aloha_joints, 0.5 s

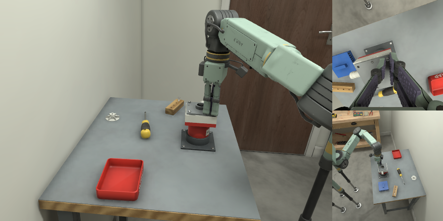R joints -49 105 69 121 65 99 130, 586 -99 139, 0 0 -100, 46 89 0, 8. Torso joints 585. Base. Camera 804 616 473, -10 -90 -43, -99 9 4
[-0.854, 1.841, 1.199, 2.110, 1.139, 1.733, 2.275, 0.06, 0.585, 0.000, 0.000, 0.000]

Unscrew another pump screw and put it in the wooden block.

[-0.915, 1.947, 1.241, 2.114, 1.076, 1.640, 1.145, 0.05, 0.583, 0.000, 0.000, 0.000]
